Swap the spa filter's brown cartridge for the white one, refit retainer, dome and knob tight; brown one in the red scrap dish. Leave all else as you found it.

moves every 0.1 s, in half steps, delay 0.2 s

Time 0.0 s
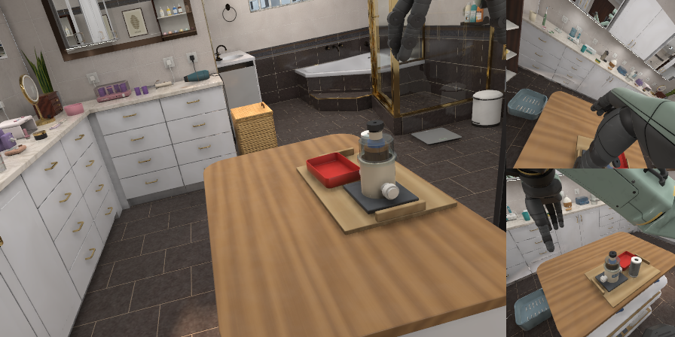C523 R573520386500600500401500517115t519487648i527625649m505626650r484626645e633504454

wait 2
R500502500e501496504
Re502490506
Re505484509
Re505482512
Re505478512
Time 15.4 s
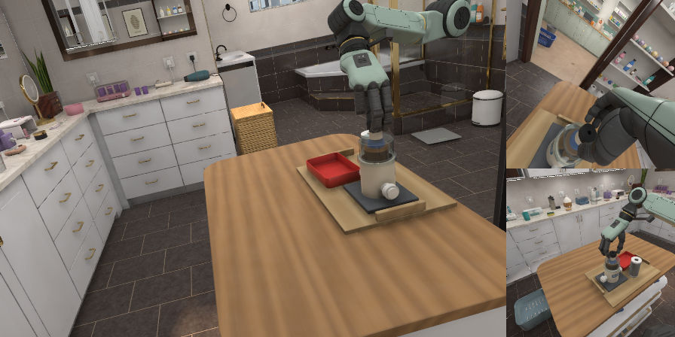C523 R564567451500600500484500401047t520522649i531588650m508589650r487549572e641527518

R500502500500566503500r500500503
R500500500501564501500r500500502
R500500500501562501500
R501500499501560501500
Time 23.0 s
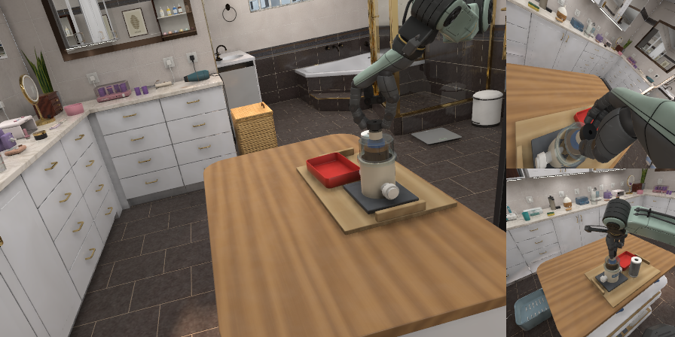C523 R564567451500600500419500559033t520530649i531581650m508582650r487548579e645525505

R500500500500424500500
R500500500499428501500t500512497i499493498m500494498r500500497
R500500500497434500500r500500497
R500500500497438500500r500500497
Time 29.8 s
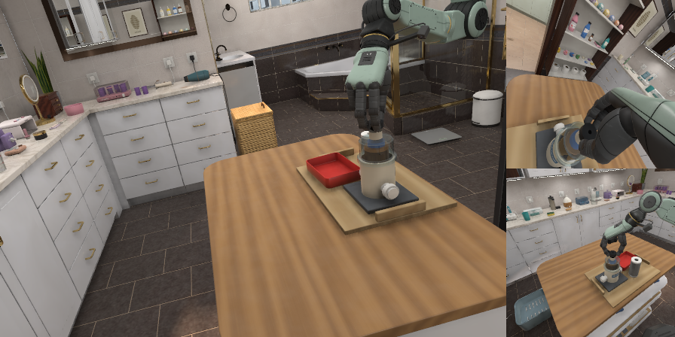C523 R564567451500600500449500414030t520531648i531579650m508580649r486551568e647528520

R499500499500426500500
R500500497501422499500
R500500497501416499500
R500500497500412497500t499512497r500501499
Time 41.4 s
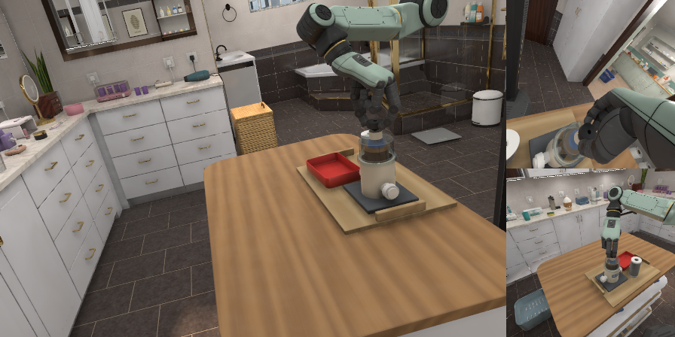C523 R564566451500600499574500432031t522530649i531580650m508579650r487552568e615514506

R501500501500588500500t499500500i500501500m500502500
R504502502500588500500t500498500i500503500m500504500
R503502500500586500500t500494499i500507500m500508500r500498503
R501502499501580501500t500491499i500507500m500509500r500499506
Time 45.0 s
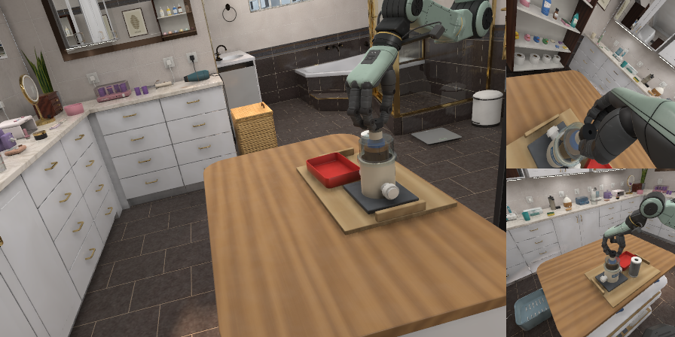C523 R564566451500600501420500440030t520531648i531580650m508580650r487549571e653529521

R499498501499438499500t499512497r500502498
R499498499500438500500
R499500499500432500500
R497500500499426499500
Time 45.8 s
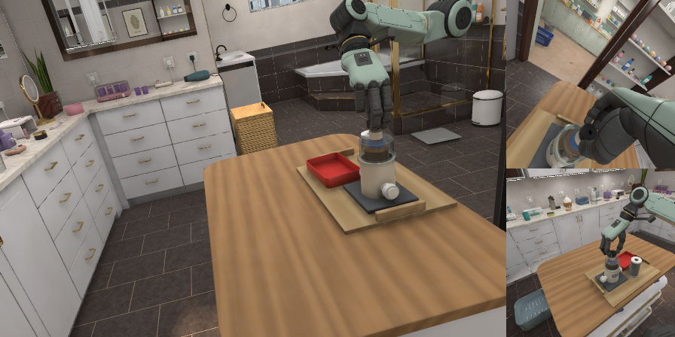C523 R564566451500600500512500401030t520530648i531579650m508580650r487552567e631523514

R499498499501412499500
R497498497500432497500t499506499i500497500m500498500
Rt500499500i499500500m500499500
R500498497501516499500i499500500m500501500
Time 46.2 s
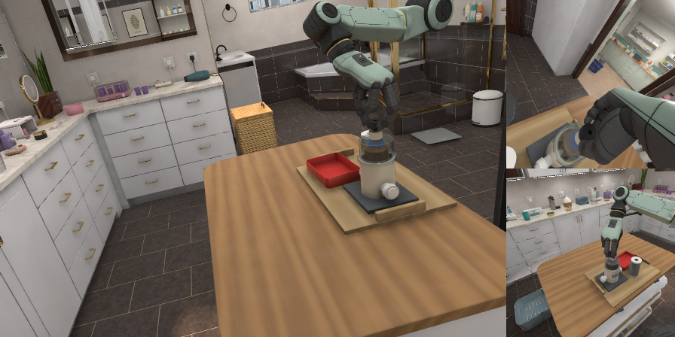C523 R564566451499600500569500428030t520530648i531579650m508580650r487552567e615514506

R501500499501558501500t499499500i499500500
R501502501501582501500t499500500i500501500m500502500
R503500503500588500500t500499500m500502500
R503500500500588500500t500496500i500506499m500505500r500500501
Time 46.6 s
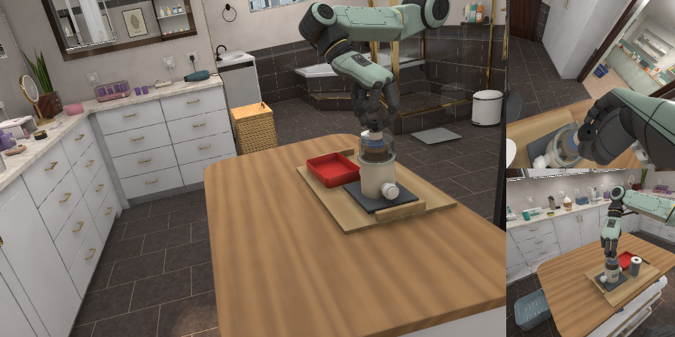C523 R563566451500600500552500415034t520528649i531580650m508581650r487552567e623519511

R501500499500584500500t500494500i500509499m500508500r500498506
R501502499500578500500i500507500r500497508
R500502500500574500500t500498500r500497508
R501500501501570501500r500499506
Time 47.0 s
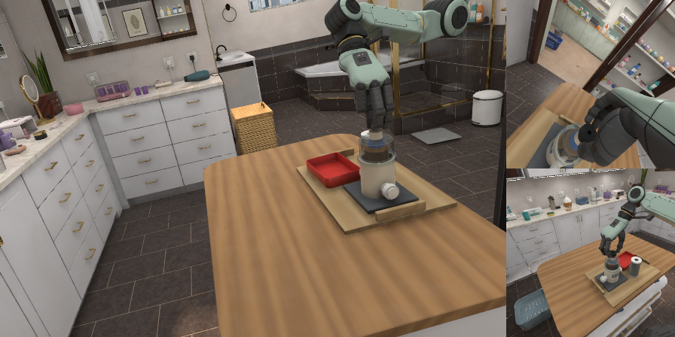C523 R564566451500600500490500400045t520524649i531588649m508587650r487550571e640526518

R501500501500566503500r500500504
R500502500500562503500r500500503
R500502500500562500500
R500500500500562500500
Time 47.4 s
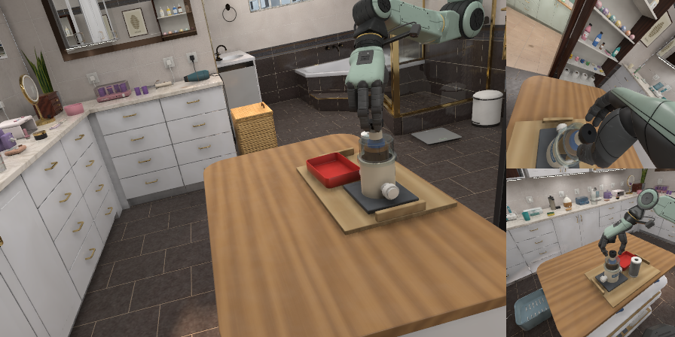C523 R564566451500600500442500419048t520522649i531589650m508590650r487548578e650529521

R501500499501560501500
R501500499501560501500
R500500500501562501500
R500500500500562500500
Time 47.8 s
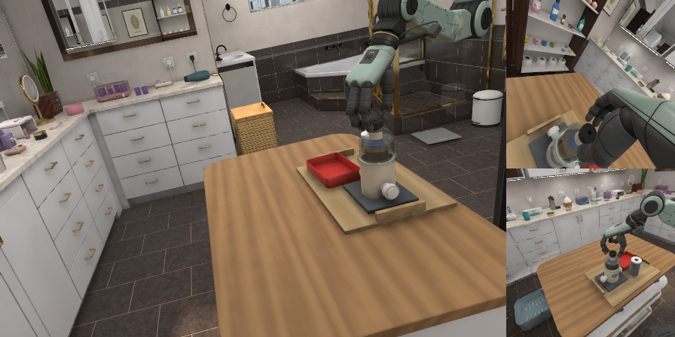C523 R564566451500600500411500453048t520522649i531589650m508590650r487548579e654529521

R500502500501564499500
R499502499501568499500
R499500499501572499500
R501500499501574499500t500502500i500498500m500498500
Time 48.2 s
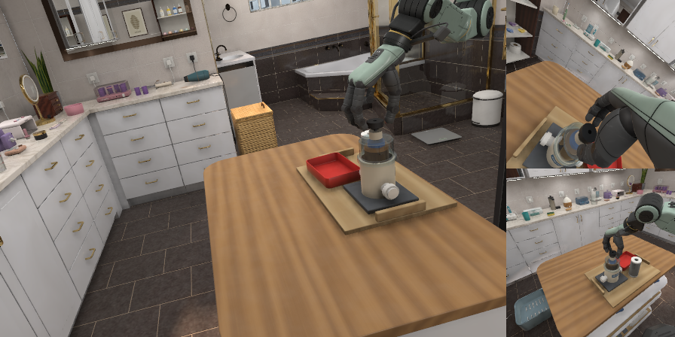C523 R564566451500600499400500501048t520522649i531589650m508590650r487548580e651528515

R501500499501580499500t500506500i500494500m500494500
R500500500501582499500t500509500i500491500m500491500
R500500500503556500500t500511500i500489500m500489500
R500500500501522499500t500502500i500499500m500499500
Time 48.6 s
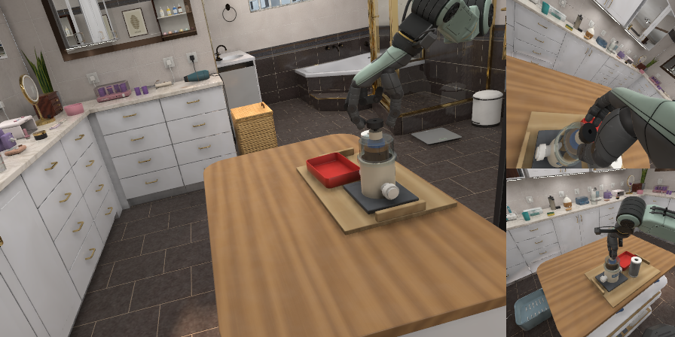C523 R564566451500600499417500556041t520526649i531586650m508586650r487548580e643524502

Rt500505499i499499499m500499499r500501498
R501500501501500499500t502510497i499497498m500496497r500500496
Rt501511497i499495499
Rt501512497i499493499m500494498r500500496
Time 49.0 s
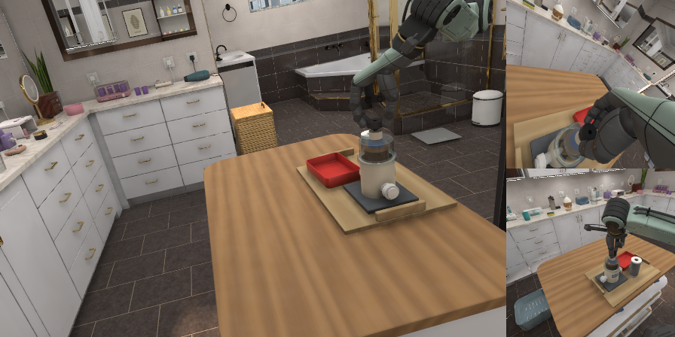C523 R564566451500600500428500570033t519530649i531582650m508582650r487549578e641523500

R500500500500498500500r500500497
R500500500500494500500r500500497
R500500500499468499500r500501497
R500500500499436499500m500495499r500501497
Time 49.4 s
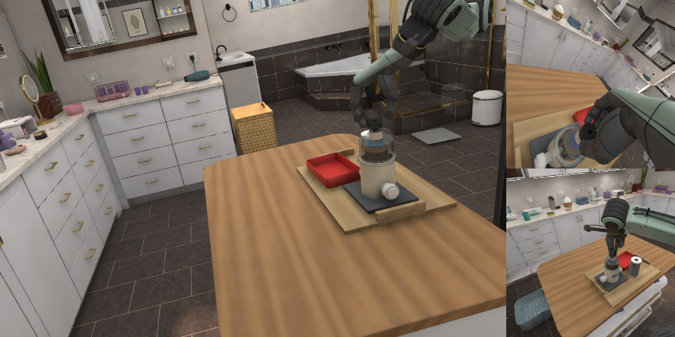C523 R564566451500600500427500569031t520531648i530581650m508581649r487549574e642523500

R500500500500422500500
R500500500499422501500r500501497
R500500500499426501500
R500500500499430501500
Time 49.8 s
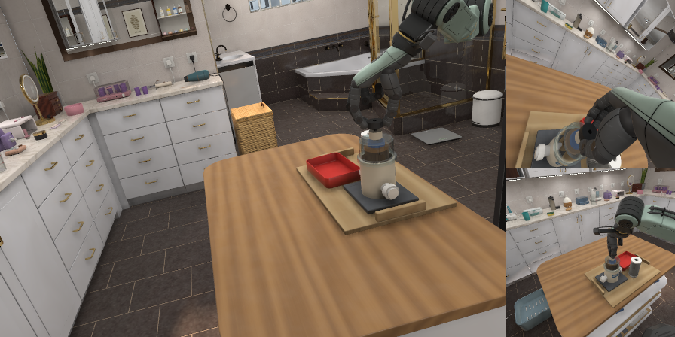C523 R564566451500600501404500529030t520531648i530581650m508581649r487549570e649527512

R500500500500436500500r499501498
R500500500500438500500
R500500500497440500500
R500500500497440500500
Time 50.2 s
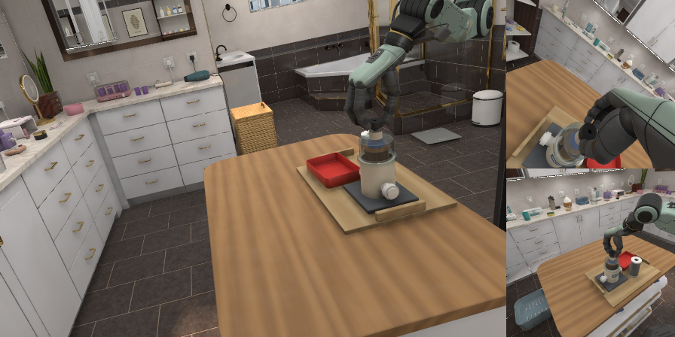C523 R564566451500600501403500477031t520531648i530581650m508580649r486551568e654529519

R500500500500440500500
R500500500500440500500
R499500499500440500500
R499500499500438500500
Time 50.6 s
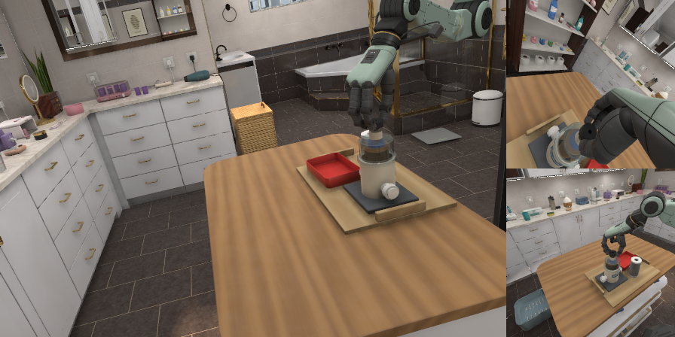C523 R564566451500600500423500436031t520531648i530581650m508581649r486551567e653529521

R500500500499436499500
R500500500499434499500
R499500499500430500500
R499500499501424499500
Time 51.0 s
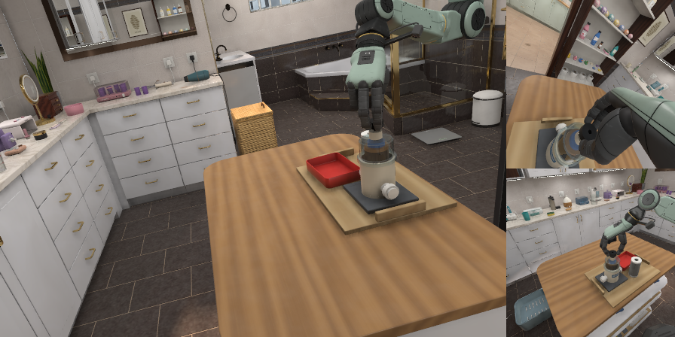C523 R564566451500600500461500408031t520531648i530580650m508580649r486551567e644527519

R500500500501418499500
R499500499501416499500
R500500497500440497500
R501498499500474497500
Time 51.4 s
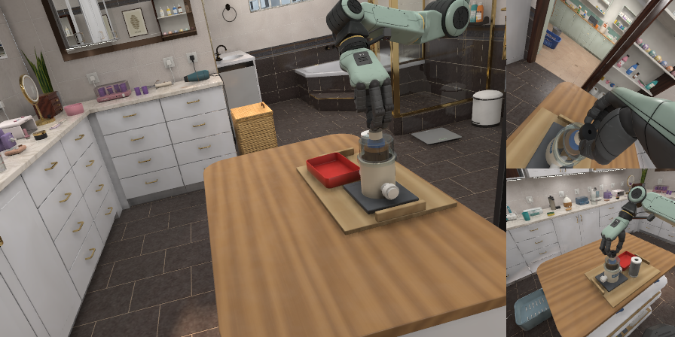C523 R564566451499600500519500402031t520531648i530580650m508580649r486551567e629522513

hold
R501500499
hold
R501498499
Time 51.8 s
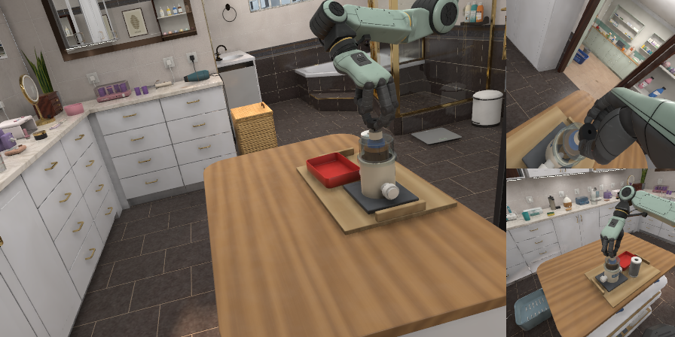C523 R564566451500600499538499408030t521531648i530580650m508580649r486551567e625520512

R501496499
R501492499
R500490500
R500490500
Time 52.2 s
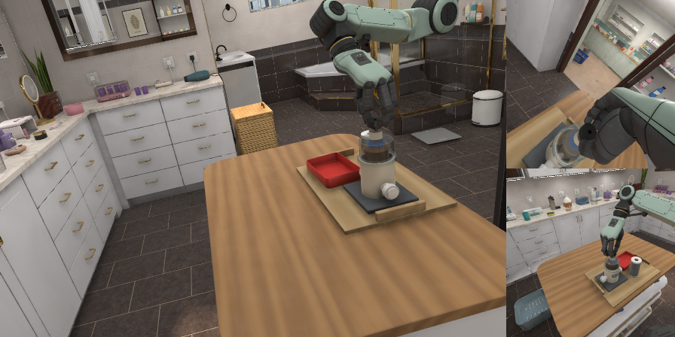C523 R564566451500600500538500407030t520531648i530580650m508580649r486551567e625520512

R500492500t499512498r500501500
hold
hold
hold
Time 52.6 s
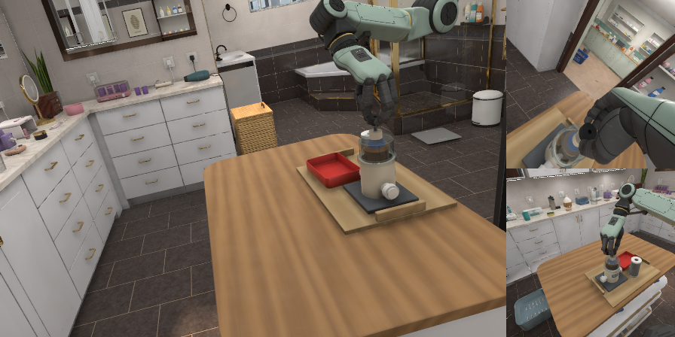C523 R564563451500600500538500407030t520531648i530580650m508580649r486552567e625520512

R497490500
R490480498500502500500
R469478495500506500500
R447482494500512500500
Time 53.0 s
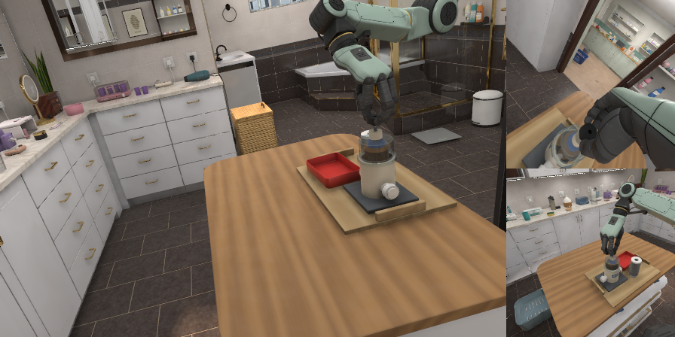C523 R564563451500600500538500407030t519531649i530580650m508580649r486552567e624520512

R430500493500518500500
R423526491500522500500
R428554492500526500500
R440576492500530503500
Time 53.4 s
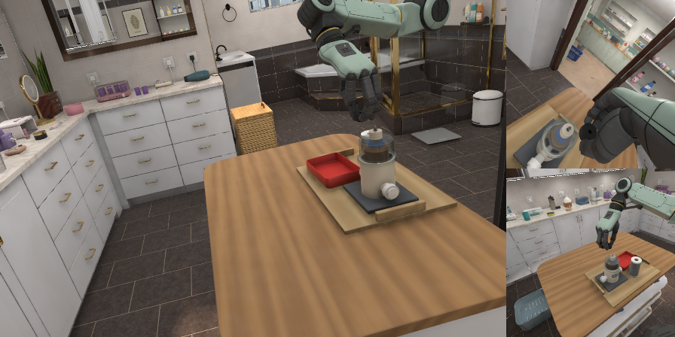C523 R551561449501600500528500404030t519531649i530580650m508580649r486552567e615515509

R456592496500532503500
R468598497500532503500
R479604497500532503500
R486602499500530503500
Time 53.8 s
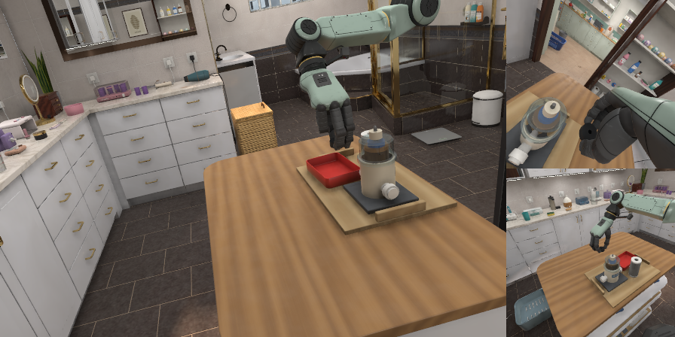C523 R539578448502600500506500400030t519531649i530580650m508580649r486552567e611512508

R492592500500524503500
R496582498498520504500t502511498
R499570499498514504500e482480489
R500558500500508503500
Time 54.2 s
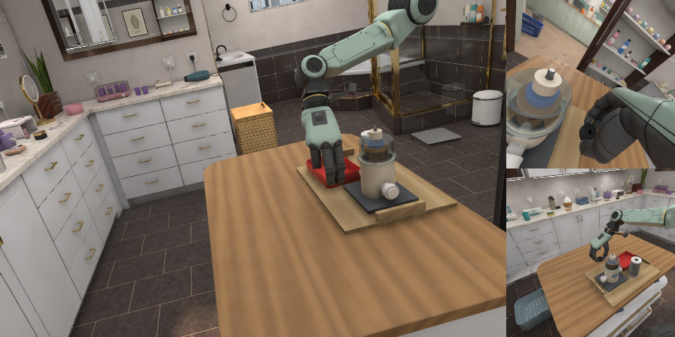C523 R536599447501600500486500401030t519531649i530580650m508580649r486552567e608510507

R499540501
R501528501501502501500
R500516500
hold
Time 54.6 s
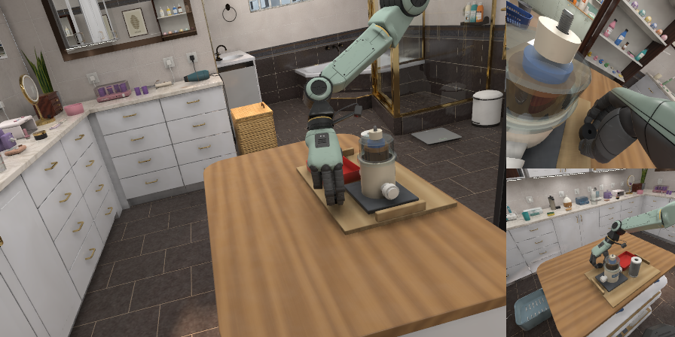C523 R536610447500600500480500402030t520531649i530580650m508580649r486552567e601503504

hold
hold
Rt500506498i500497499m500498499
Rt499500500i500499500m500499500
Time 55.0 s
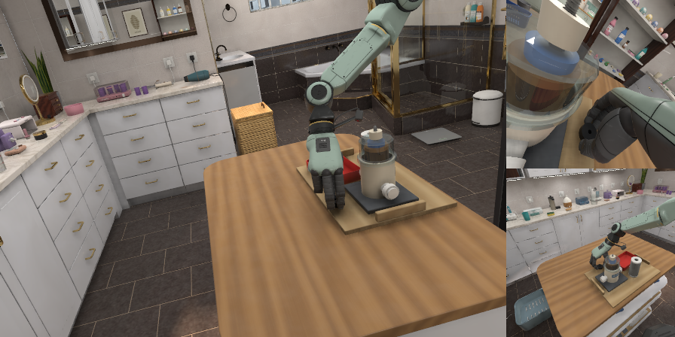C523 R536612447500600500480500402030t520531649i530580650m508580649r486552567e600502503

Rt500499500i500501500m500501500
hold
Rt501500500i500501500m500501500
Rt500499500i500502500m500502500
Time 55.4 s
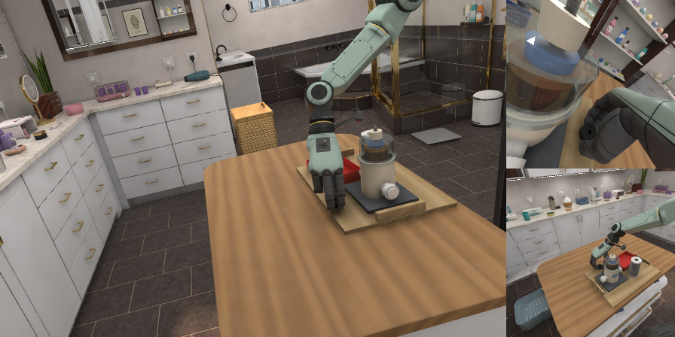C523 R536612447500600500480500402033t520530649i531581650m508581650r486552567e600502503

Rt500495500i500505500m500506500r500500501
Rt500491500i500509500m500509500r500498505
Rt500493500i500507500m500507500r500499506
Rm500503500r500499506
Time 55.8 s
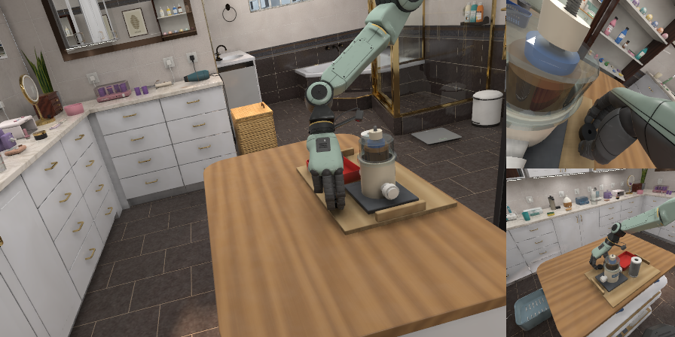C523 R536612447500600500480500402039t520527649i531585650m508585650r486552567e600502503

Rr501499506
Rr501499505
Rr501498505
Rr500499503
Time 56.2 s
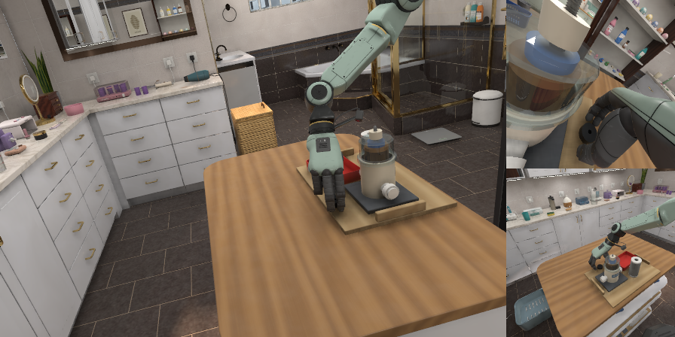C523 R536612447500600500480500402050t520522649i531590650m508590650r486550576e600502503

R500494500
R500484500
R501472501
R501458501
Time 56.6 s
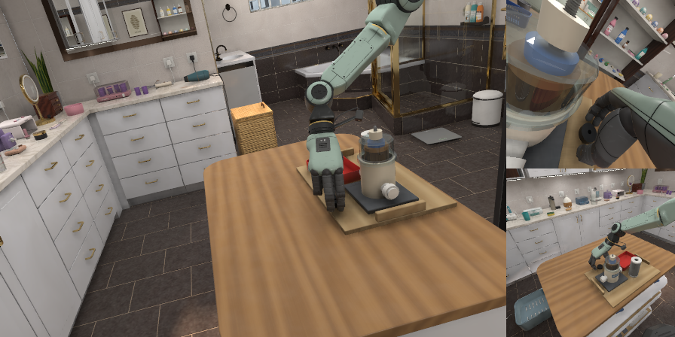C523 R536611447500600500480500402050t520521649i531591650m508590650r487549579e603505504

R501448501t500502500i500498500m500498500
R503440500i500499500m500499500
R506432500t500506499i500497499m500498499r500500499
R511424501t500503500i500497500m500498500r500500501
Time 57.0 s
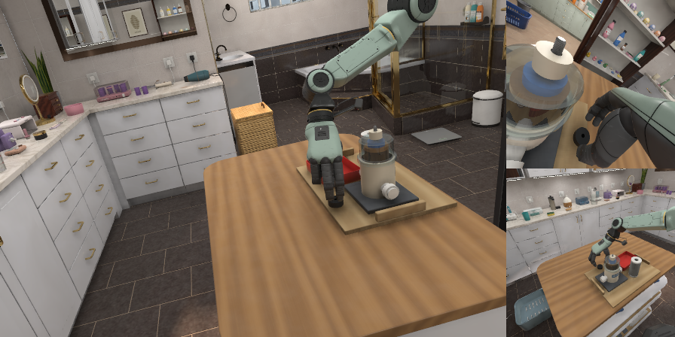C523 R536601447500600500480500402048t520522649i531590650m508589650r487549579e612512508

R515418502t500503500i500498500r500499500
R521414503t499500500r500500501
R532412503t499499500
R547416504t500499500
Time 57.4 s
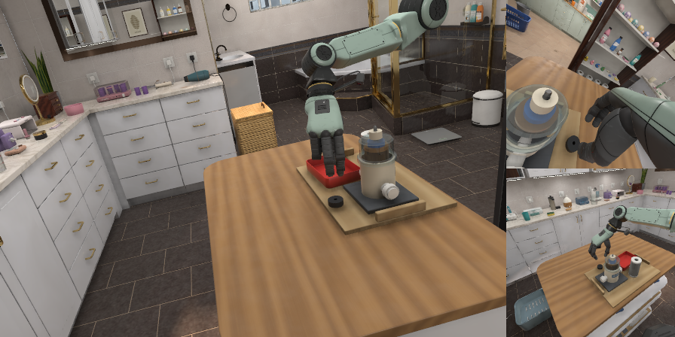C523 R538584448499600500479500402042t520526649i531587650m508587650r487548580e620517511

R562426506
R572442508
R577466509
R572488508
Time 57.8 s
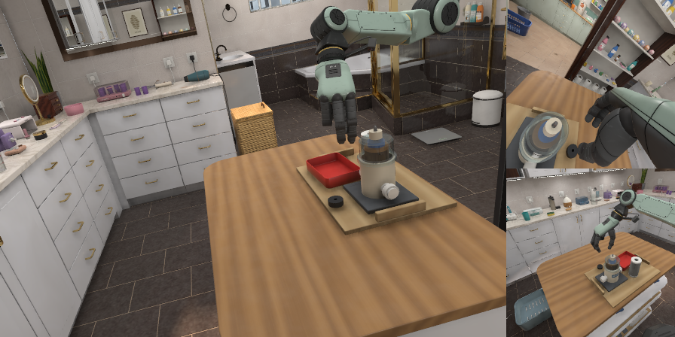C523 R550566449499600500479500402043t520525649i531587650m508587650r487549580e631523515

R551506506
R528514502
R511510501
hold
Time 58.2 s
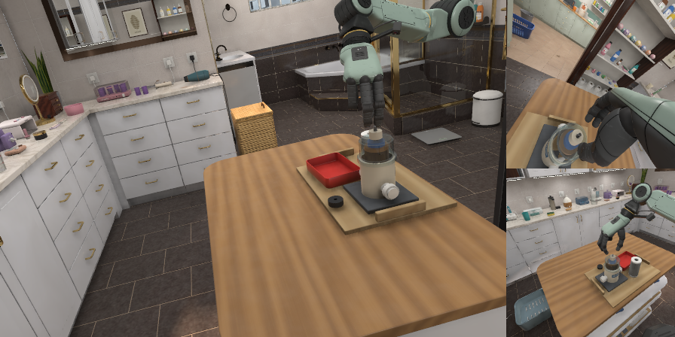C523 R563564451499600500480500402043t520525649i531587650m508587650r487549580e641526518

hold
hold
R500510500
R500520500
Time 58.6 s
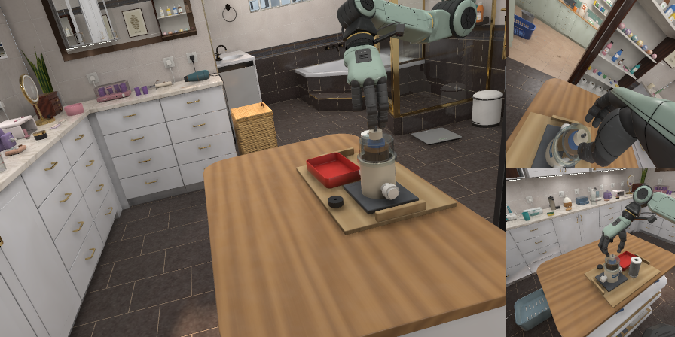C523 R564565451500600500480500402043t520525649i531587650m508587650r487549580e641526518

R500526500
R500526500
R500522500
R503516500
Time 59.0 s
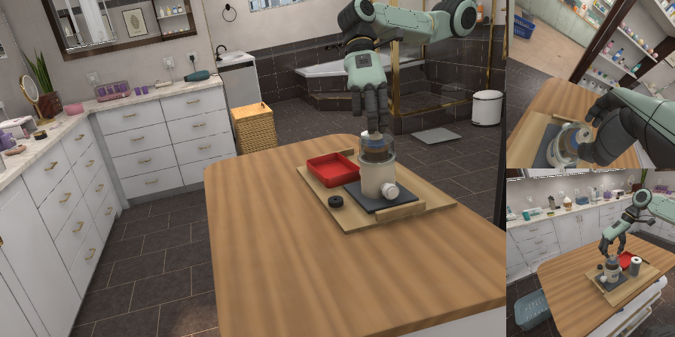C523 R564569451500600500480500402043t520525649i531587650m508587650r487549580e641526518

R503510500
hold
hold
Rt500502500i500498500m500499500
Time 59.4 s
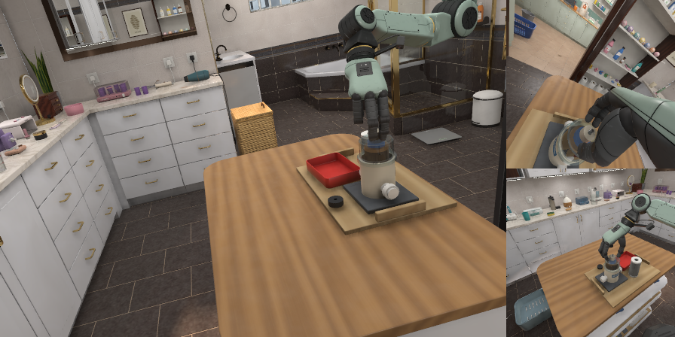C523 R564572451500600500480500402043t520525649i531587650m508587650r487549580e642526518

Rt500505500i500495500m500495500
Rt500508500i500492500m500492500
Rt500510500i500490500m500490500
hold
Rt500503499i500498499m500499499r500500499
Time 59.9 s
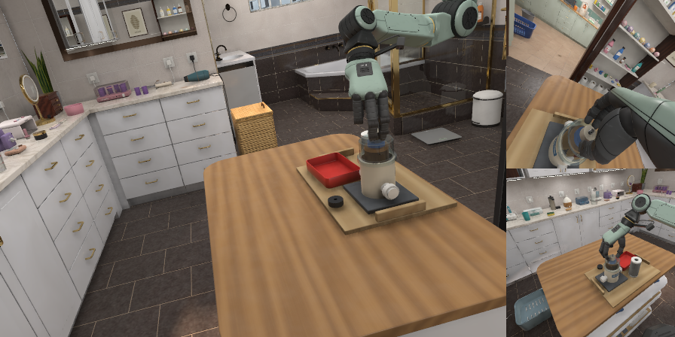C523 R564572451500600500480500402028t520533649i531579650m508580650r487549580e642526519

Rt500506498i499499499m500498499r500500496
Rt501510497i499497499m500496498
Ri499496499r500500496
Rt501510498i500495499m500494499r500500497
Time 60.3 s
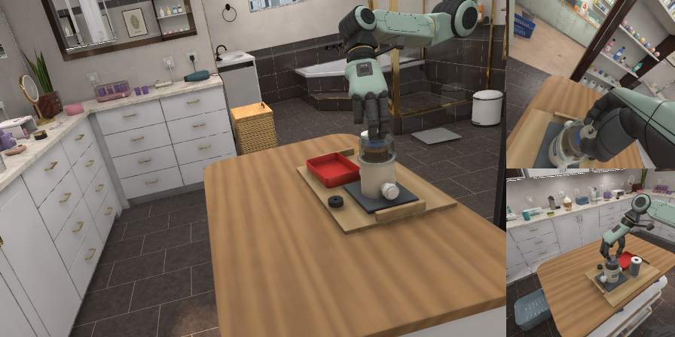C523 R564573451500600500480500402023t520535648i530577649m508578649r487549577e642526519

Rt500510498i500494499r500500497
Rm500494498r500500497
Rt500512497m500494498r500501497
R500498500t501512497r500501497
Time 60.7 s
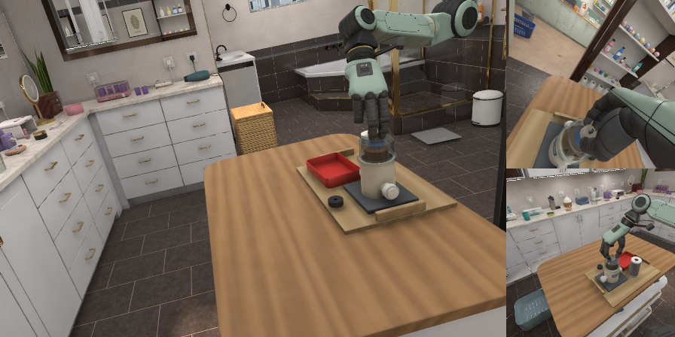C523 R564572451500600500480500402022t520535648i531576650m508577650r487549574e642526519

R500488500
R500474500r500501497
R500452500
R500436500
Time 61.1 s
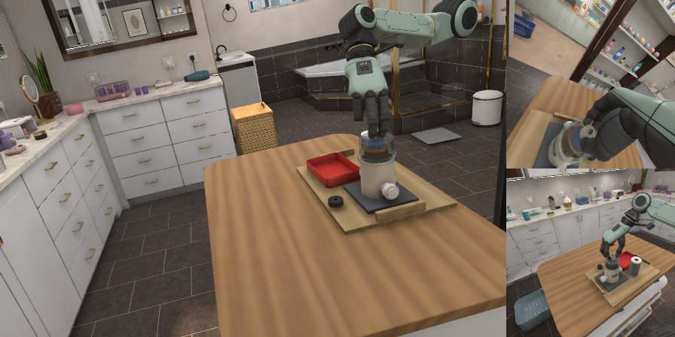C523 R564570451500600500480500402022t520536648i531576650m508577650r487550570e642526518

R500424500r500501499
R499422501
R497426500
R494438502499504499500
